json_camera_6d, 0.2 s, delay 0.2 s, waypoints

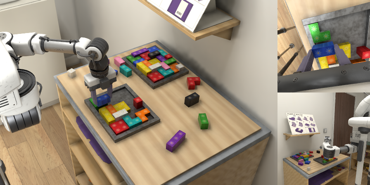R -141 21 1306, 1 76 65, 84 -36 40, 54. Base. Camera 953, 0 -76 -65
{"arm": {"position": [-0.141, 0.021, 1.306], "rotation": [-0.540, -0.548, 0.640, 0.842, -0.359, 0.403], "gripper": 0.054}, "base": [0.000, 0.000, 0.000]}

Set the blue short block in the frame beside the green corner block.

{"arm": {"position": [-0.140, 0.024, 1.309], "rotation": [-0.541, -0.548, 0.638, 0.841, -0.360, 0.403], "gripper": 0.043}, "base": [0.000, 0.000, -0.001]}
